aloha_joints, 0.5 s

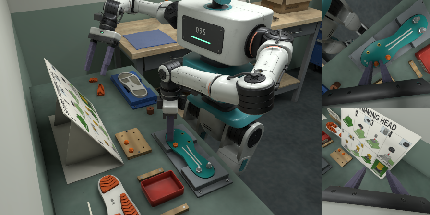R joints 46 88 -33 134 -98 69 28, 437 -302 193, 54 19 -82, 34 -94 0, 76. L joints 89 28 -100 118 -95 81 -130, 349 71 43, 0 0 -100, 66 75 0, 25. Torso joints 380. Base. Camera 873 688 702, -51 -65 -55, -78 62 -1
[1.562, 0.485, -1.742, 2.063, -1.660, 1.419, -2.274, 0.19, 0.801, 1.527, -0.583, 2.338, -1.717, 1.203, 0.483, 0.60, 0.380, 0.000, 0.000, 0.000]

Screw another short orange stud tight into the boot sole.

[1.515, 0.489, -1.692, 2.064, -1.686, 1.465, -1.116, 0.19, 0.801, 1.527, -0.583, 2.338, -1.717, 1.203, 0.483, 0.60, 0.380, 0.000, 0.000, 0.000]
